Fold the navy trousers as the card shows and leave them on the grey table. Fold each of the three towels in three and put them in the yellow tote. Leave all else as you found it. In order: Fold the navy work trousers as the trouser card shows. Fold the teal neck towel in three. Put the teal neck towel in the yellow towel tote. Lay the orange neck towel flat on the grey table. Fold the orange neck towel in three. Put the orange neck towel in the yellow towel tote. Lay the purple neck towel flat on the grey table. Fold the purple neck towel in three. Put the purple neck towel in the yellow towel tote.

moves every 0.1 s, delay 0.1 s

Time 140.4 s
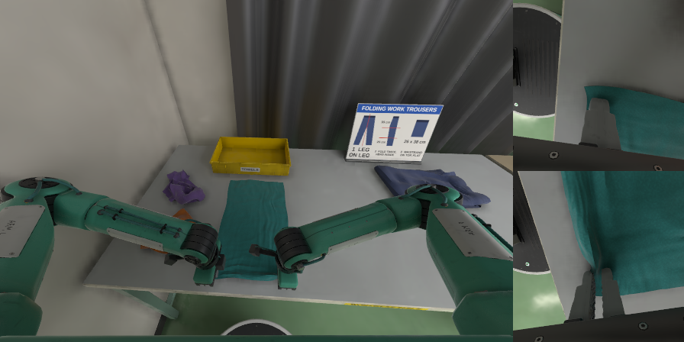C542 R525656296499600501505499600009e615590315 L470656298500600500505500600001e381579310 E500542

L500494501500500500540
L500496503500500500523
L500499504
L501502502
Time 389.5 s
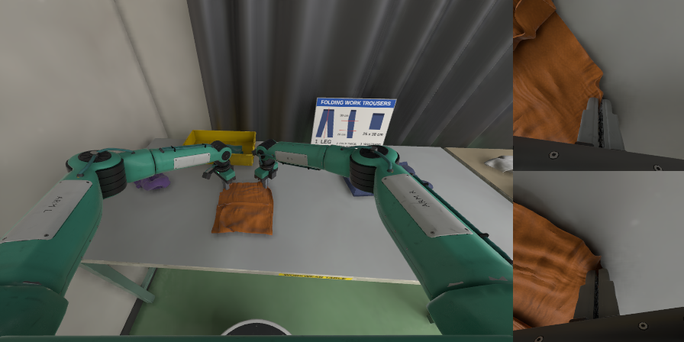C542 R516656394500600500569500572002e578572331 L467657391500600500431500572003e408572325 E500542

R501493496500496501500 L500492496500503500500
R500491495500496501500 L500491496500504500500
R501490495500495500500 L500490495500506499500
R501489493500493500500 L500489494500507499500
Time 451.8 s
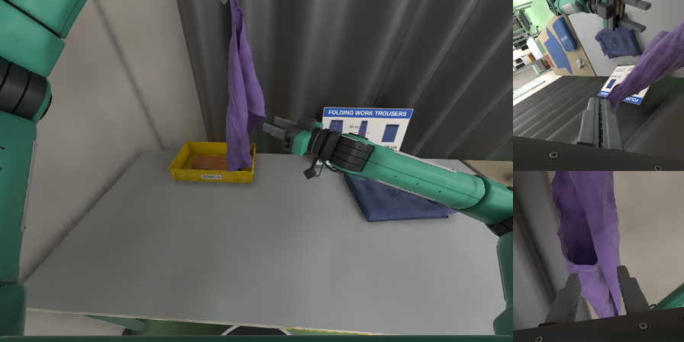C542 R514555363422496563437497422043e641578297 L489491376582558496456567560002e407518317 E500542

R497487502504499505500e492516504 L500479498500500498500
R497487502504499504500e491516504 L500480498500500498500
R497487502504499504500 L500480498500500498500
R497488502504499505500 L500481499500500498500
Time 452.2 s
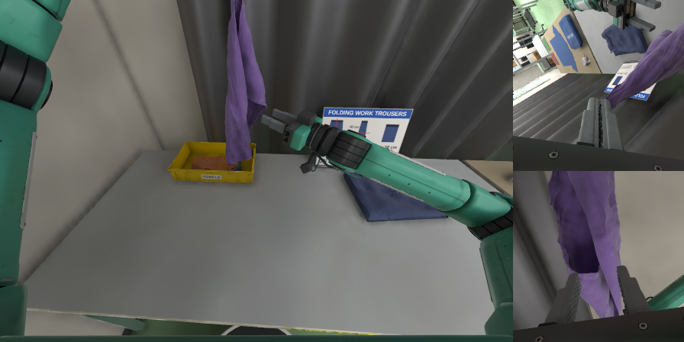C542 R512550365422488561439498421043e637584299 L489483376583555496457568560002e411514316 E500542

R498489502504499504500e492516503 L500484499500500498500
R499492501503499503500e491513503 L500488498
R498493500502499503500e494511502 L499489498500500499500
R498494500e494509502 L500491498
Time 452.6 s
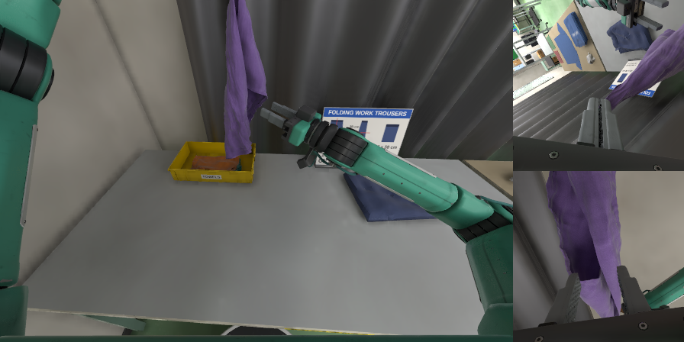C542 R512546366421481559440498420043e634589299 L489477376584554496459569560002e415510315 E500542

R499496500501500501500 L500495498
hold
hold
hold
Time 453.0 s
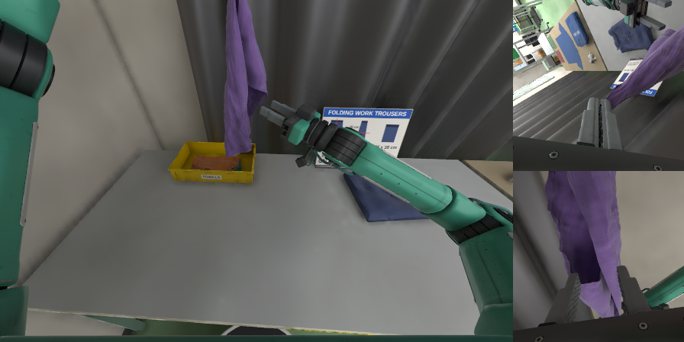C542 R512546366422480559440498420043e633591300 L489476376584554496459569560002e416509315 E500542

L499499498
hold
L499499498
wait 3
R499499499501500500500
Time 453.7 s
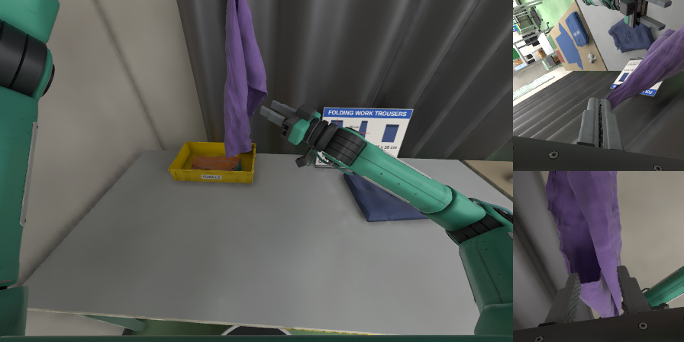C542 R512546366422480559440498420043e633591300 L489476376584554496459569560002e416509315 E500542

R499498500501500501500e495508501
R499498501501499502500e493511501
R498499503501499502496e492512502
R497498504502499502500e491512503
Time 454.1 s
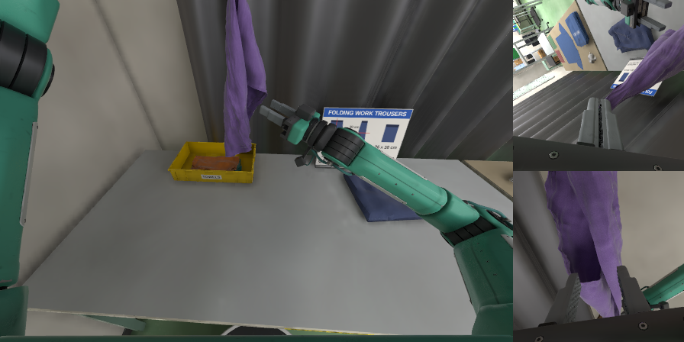C542 R511545367422477558441498419039e631595300 L489476376584554496459569560002e416509315 E500542

R496499504503499503497
R496498505503499504500
R494498505503499504497
R494498506503499504500e486515503
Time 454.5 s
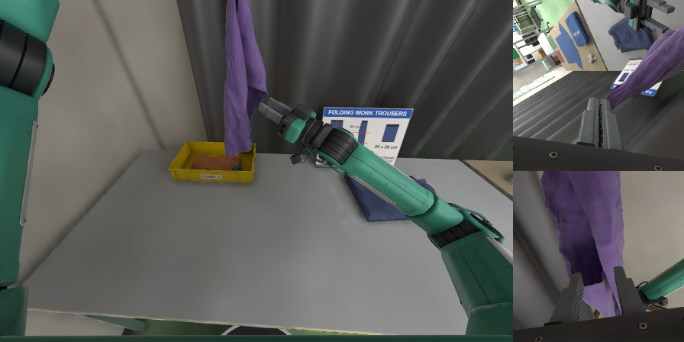C542 R509545370422471555443499418033e627600301 L489476376584554496459569560002e416509315 E500542

R494497505503498505497e484516503
R494498505503498505500e485514503
R494497505503499504500e485512504
R493497505503499504500e484512504
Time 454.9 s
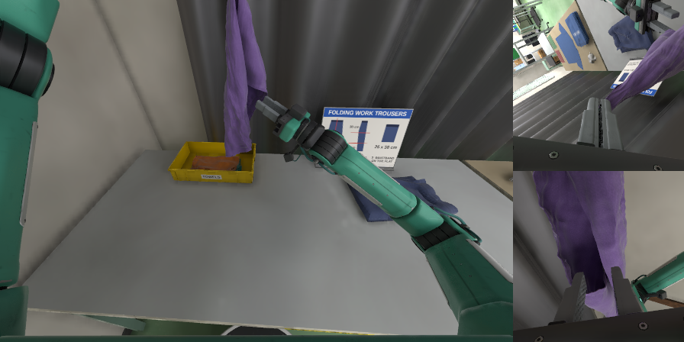C542 R507544373423463552445499417030e620607302 L489476376584554496459569560002e416509315 E500542

R492496504503498504497e483511505
R491496504503499505500e483510505
R490495504503499505500e482508506
R490495504503499504500e483507506
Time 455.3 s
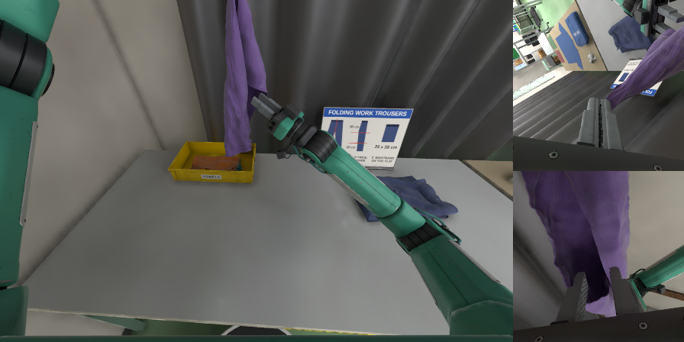C542 R503543375424456549447499415027e613611304 L489476376584554496459569560002e416509315 E500542

R491493503503499504497e483506506
R493493503502499504500
R494492502502499503500
R495490501
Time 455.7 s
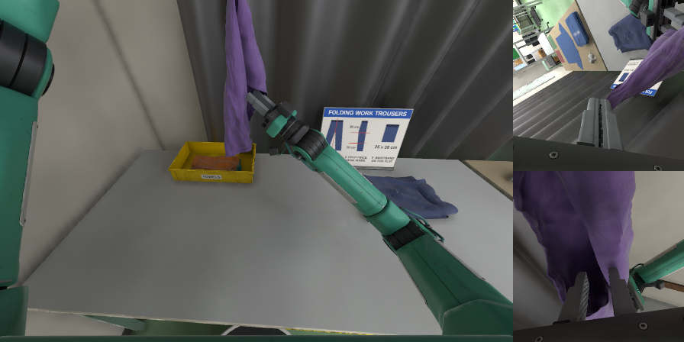C542 R500540377426450546448499415024e607613306 L489476376584554496459569560002e416509315 E500542

R496488501
R497488501
R497488500
R498489500
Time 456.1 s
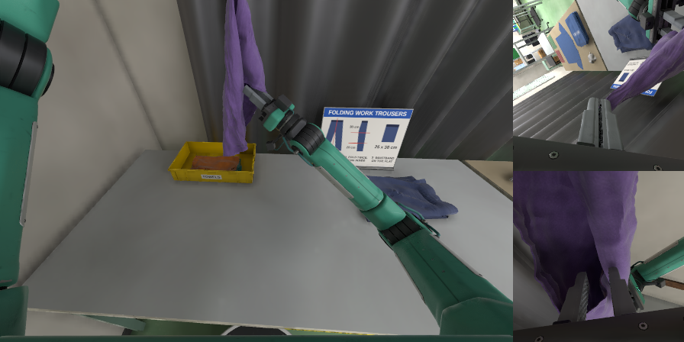C542 R498535378426450545448499414024e605610309 L489476376584554496459569560002e416509315 E500542

R499491499
R500493499
R500494499
hold
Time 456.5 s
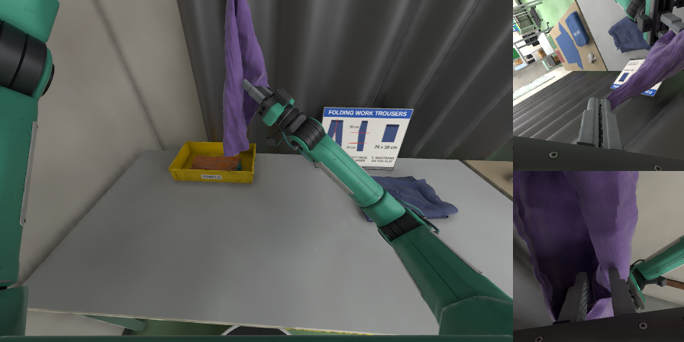C542 R498532378426450545448499415024e605609311 L489476376584554496459569560002e416509315 E500542

hold
hold
R500499498
hold
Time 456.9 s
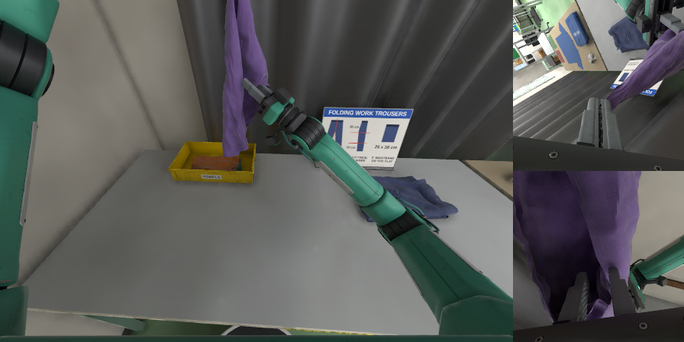C542 R498532378426450545448499415024e605609311 L489476376584554496459569560002e416509315 E500542

hold
hold
hold
hold
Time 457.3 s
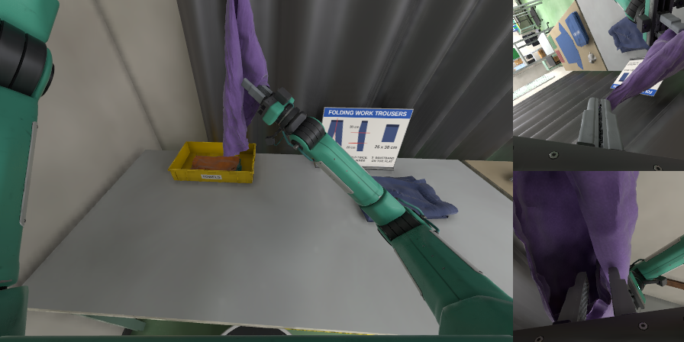C542 R498532378426450545448499415024e605609311 L489476376584554496459569560002e416509315 E500542

hold
hold
hold
hold
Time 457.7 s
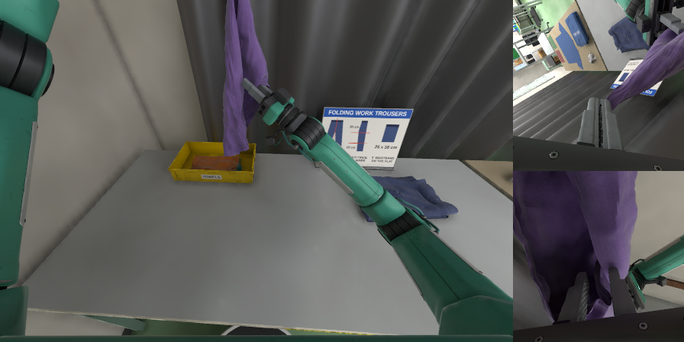C542 R498532378426450545448499415024e605609311 L489476376584554496459569560002e416509315 E500542

R500499499500500500490
R500499499500500500490
R500499498500500500490
R500499498500500500497
hold
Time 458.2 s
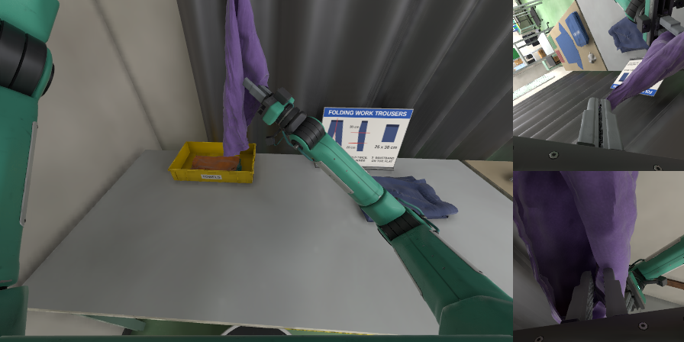C542 R498532378426450545448499415011e605609311 L489476376584554496459569560002e416509315 E500542

hold
R500499499500500500495
R500499499500500500495
R500499498500500500495
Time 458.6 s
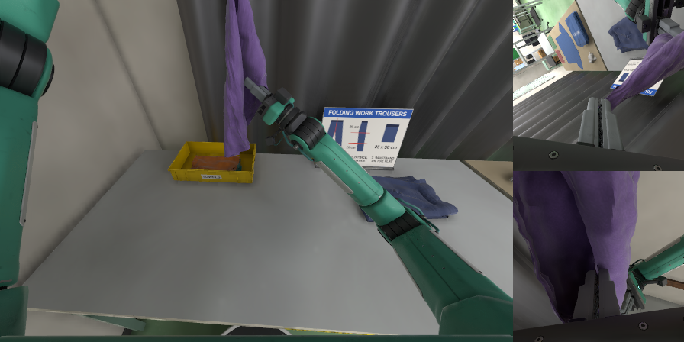C542 R498532378426450546448499415003e605609311 L489476376584554496459569560002e416509315 E500542

R500499498
hold
hold
hold
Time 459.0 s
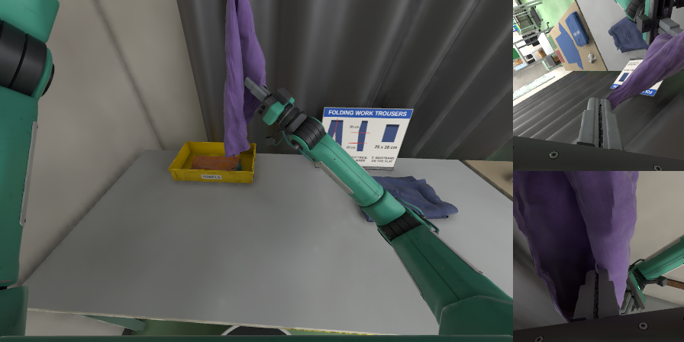C542 R498532378426450546448499415002e605609311 L489476376584554496459569560002e416509315 E500542

hold
hold
hold
hold
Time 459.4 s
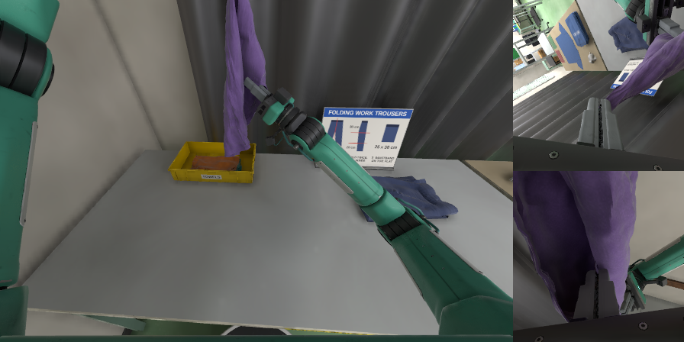C542 R498532378426450546448499415002e605609311 L489476376584554496459569560002e416509315 E500542

hold
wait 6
R501499498 L499500497
R503499497500500499500 L499501497
R504499496499500498500 L499501498501500500500
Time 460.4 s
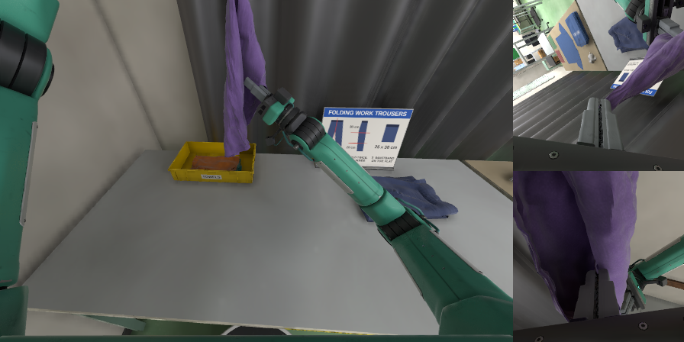C542 R498532378426450546448499415002e606608310 L489476376584554496459569560002e415509315 E500542

R505499495499500498500 L500502498
R506500494498500498500 L500503498501501500500
R507501492497500497500 L499504498502501501500
R508501492497500496500 L499504498
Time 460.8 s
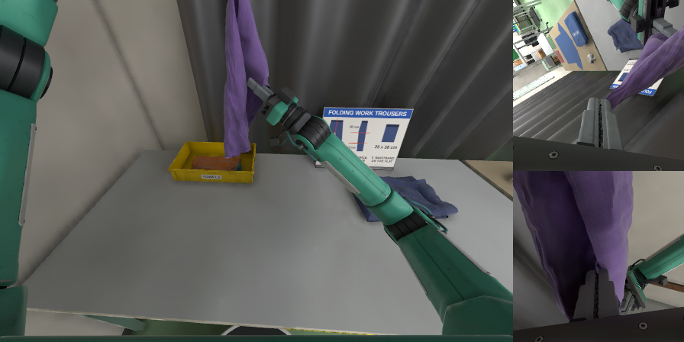C542 R501533376424455547448498415002e611606309 L489478376584554496459568561002e414510315 E500542

R510500491497501495500 L499505498502500501500
R512500490496501494500e521486495 L498507498503501501500
R512501489496500494500 L497508498503501501500
R512502490496500494500 L497508497503501501500
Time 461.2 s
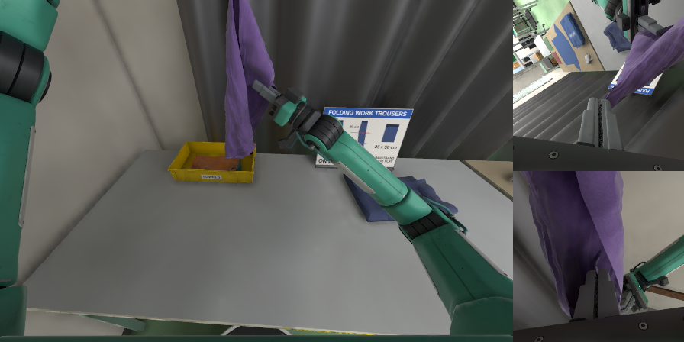C542 R505533373422463550447498415002e619600307 L488480376583556497459565564002e411512316 E500542

R512502491495501493500 L496509497503501501500
R511502491495501493500 L496510498503502502500
R510502492495500493500 L496510498503501502500
R510503493495500493500 L496510498503501502500
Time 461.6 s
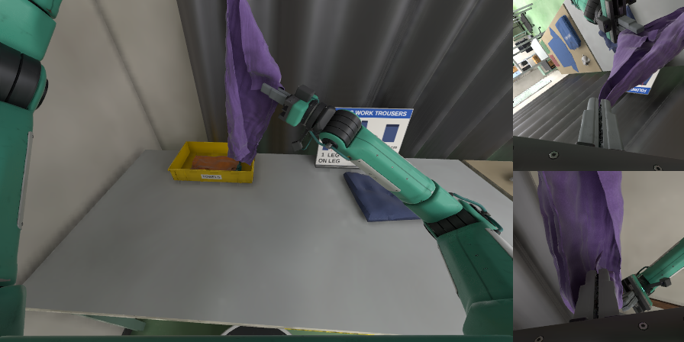C542 R510534370419474553446497416002e630590304 L487484376582558498458561567002e408515316 E500542

R509502495495501492500 L495510497503501501500e491505499
R508502496495501491500 L495510498503501501500
R508503496494501491500 L495510497503501501500
R508503496493502491500 L495511498503502502500
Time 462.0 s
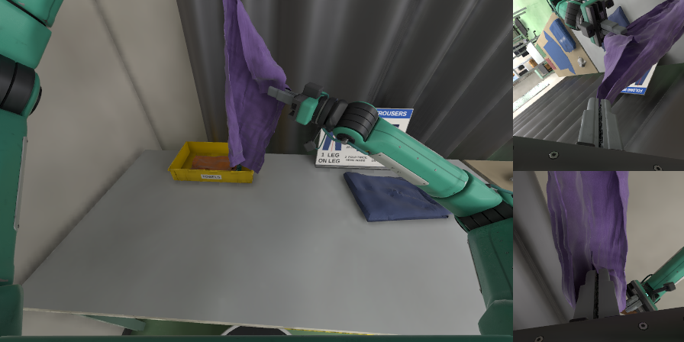C542 R514536368418488555445497417002e638577301 L485489375581559500458557570002e404518315 E500542

R507502496493502491500 L495511498503502502500
R507502497494501490500 L495511497504502502500
R506502497494501490500 L494512497504501502500
R505502497493502491500 L494512498504502503500
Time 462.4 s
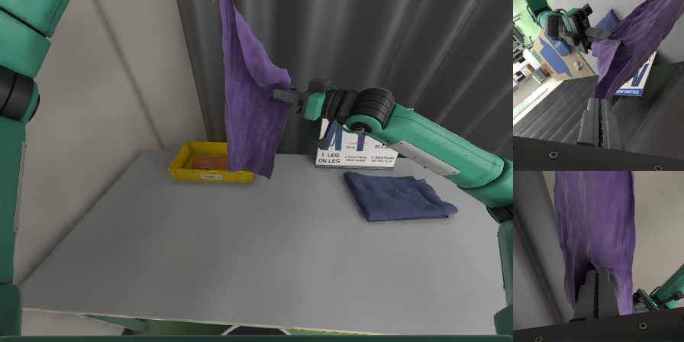C542 R518537367418505558442496418002e642565298 L483494375579562501458552574002e400521315 E500542

R505502497493502491500 L494513498504503503500
R505502498494502491500 L494513498505503503500
R504503498494502490500 L493513498505502504500
R502503498494502490500 L493513497505502504500
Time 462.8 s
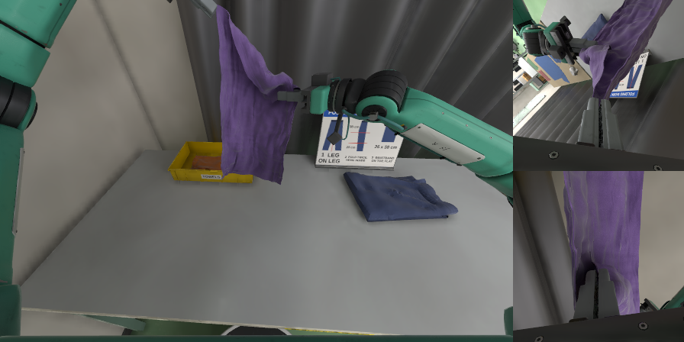C542 R520539366422523559439497421002e642558298 L480501375575566503459544579002e397524314 E500542

R502503498493502491500 L493514497505503504500e493504498
R502503499493502492500 L492514497505503504500
R502502499494502492500 L492513497504503504500
R501502500494502492500 L492515497504503503500
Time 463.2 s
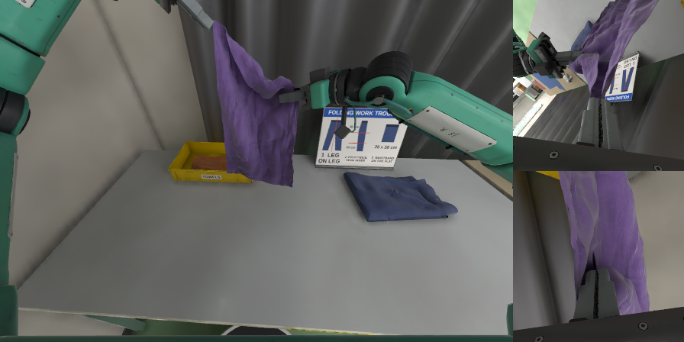C542 R521540366427537558437496423002e640553300 L477507374572569504459537584002e393526313 E500542

R501502501494502492500 L492515498505502503500
R500502501494503492500 L491515498505502504500
R500502501494503492500 L492515497504503504500
R500501502494502491500 L491515497504503504500
